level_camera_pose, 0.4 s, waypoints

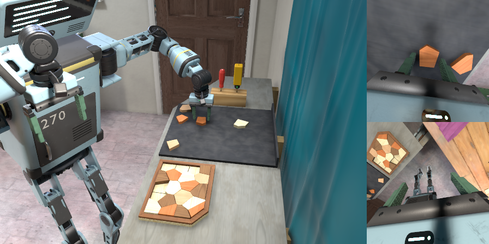R -312 430 645, 0 100 0, -64 0 -77, 110. L 67 834 1297, 1 100 0, -98 1 21, 60. Base. Camera 877, -1 55 83, 100 3 0
R422608411500600500436500423110 L517708574501600500402501521060 B500500500

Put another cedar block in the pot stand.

R422607411 L517710574500600499402500521060
